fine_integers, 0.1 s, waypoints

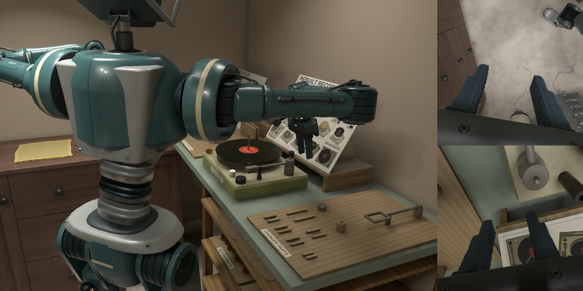R 479 -356 147, 14 -16 -98, 74 67 0, 38. L 309 330 252, 0 0 -100, -92 -39 0, 50. Base. Camera -667 -520 583, 87 36 -35, 39 -92 1
47861,-35563,14701,11990,26875,-1239,3787,30919,33000,25163,-26175,17367,-83,5029,0,0,0

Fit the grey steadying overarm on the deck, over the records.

47130,-46719,14701,12839,26602,-1359,2987,30967,33071,25133,-26252,17267,-91,5029,-7,-2,0
